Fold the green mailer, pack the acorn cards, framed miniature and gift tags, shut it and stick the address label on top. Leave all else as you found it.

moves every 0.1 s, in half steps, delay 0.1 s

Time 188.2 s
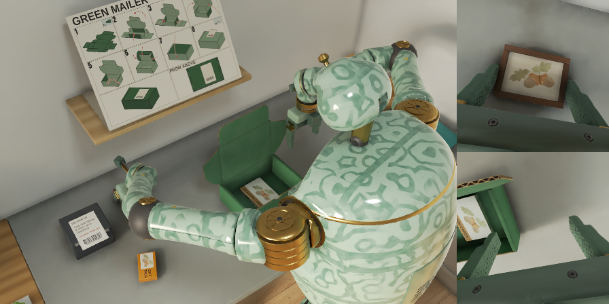C544 R554769535500600500581500559094e623710558 L419798512468581549584500555090e452721422

L559436452496498501500e475446442
L580446436496498501500e477450435
L594456429493498500500
L603466427493498500500
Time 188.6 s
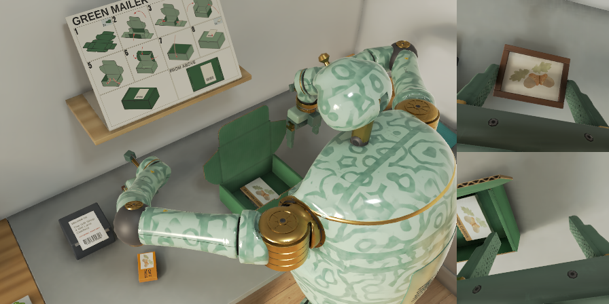C544 R555769534500600500581500559094e623710558 L437785498466583545583503556090e448712409

L606468432493500500500
L612472436493500500500e497482475
L613474444494498499500e499482496
L620476454e501486514
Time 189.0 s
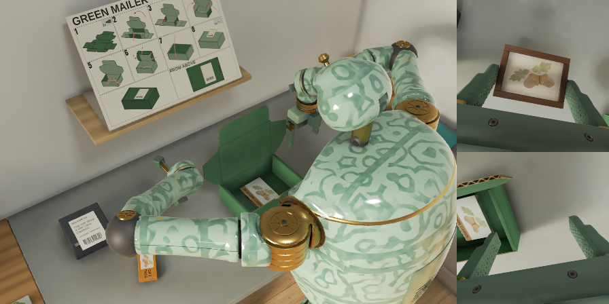C544 R555769535500600500581500559094e623710558 L460780485466584541582506557090e447708402

L626476465497498500500e505490544
L627478481e512494573
L630480499502500499500e523492602
L629484520503500498500
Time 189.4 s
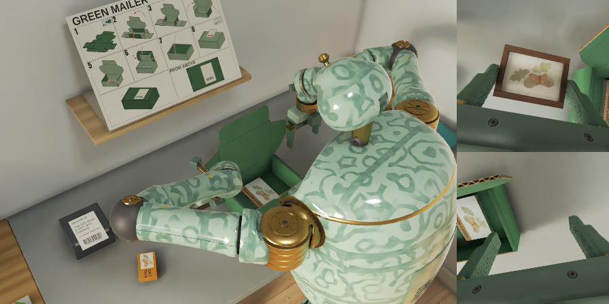C544 R555769534500600500581500559094e623710558 L483776481465584541582506557090e449706416

L626486537504498499500
L622490555506498498500
L612496564508500497500
L598502572509500498500
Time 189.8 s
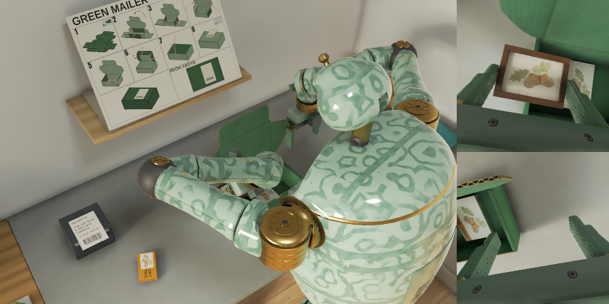C544 R555769535500600500581500559094e623710558 L508774492465583544581503558090e462706444

L583508576509500498500
L559516571506500498500
L539518560504500499500
L519512536
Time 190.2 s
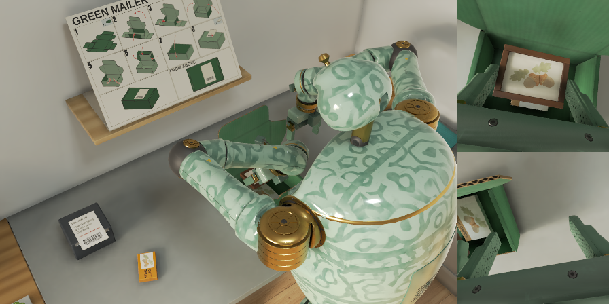C544 R555769535500600500581500559094e623710558 L521777507465581547581501559090e476711457

L505504514502500499500
hold
hold
hold
